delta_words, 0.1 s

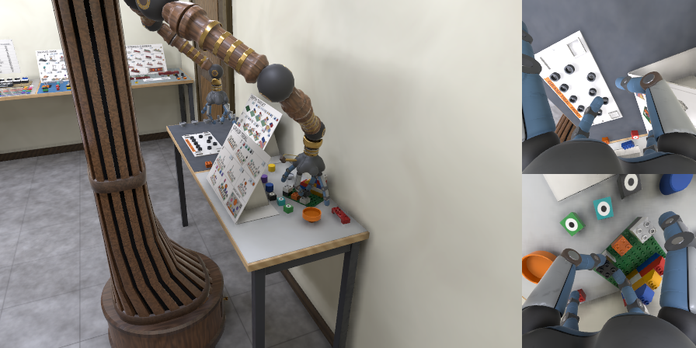R 185 802 1427, -8 99 7, 68 0 73, 24, tips 0 -22 177, 115 0 177, 0 22 177, -115 0 177. L -250 745 2166, 0 100 0, 71 0 71, 40, tips 0 30 179, 146 0 157, 0 -30 178, -146 0 157. Base. Camera 864, 0 45 89, 100 0 0

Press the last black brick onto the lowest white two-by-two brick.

R down 2 tipaway 0 close 15t500528481i500500500m501459470r500500500 L right 0 open 1t500500500i499500500m500500500r500500501 B500500500
